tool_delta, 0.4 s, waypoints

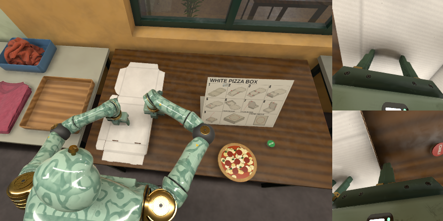R -85 938 408, 0 100 -1, 99 0 -12, 0. L -297 982 388, 0 100 0, 99 0 -11, 70. Base. Camera 997, -3 90 43, 100 3 0

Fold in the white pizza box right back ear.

R592509509500500500500 L500499512501499500501 B500500500
